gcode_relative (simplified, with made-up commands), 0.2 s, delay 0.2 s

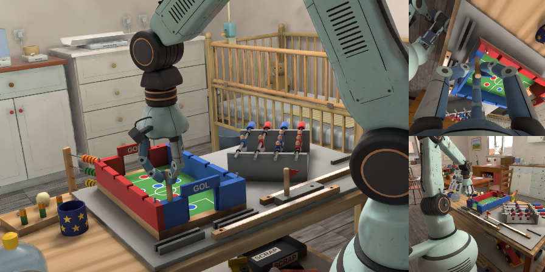R 207 -341 142, -1 -5 -100, 11 -99 5, 13, tips 0 -13 145, 12 8 145, -14 8 145. Base. Camera 519 505 489, -41 -87 -29, -89 44 -7

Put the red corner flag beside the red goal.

G91 G1 X0.1 Y0.0 Z4.9 A0.0 B0.0 C0.0 S22.2
M100 (thumb) 0.0 -2.8 0.5
M100 (index) 2.5 0.9 1.3
M100 (middle) -2.4 1.4 0.8
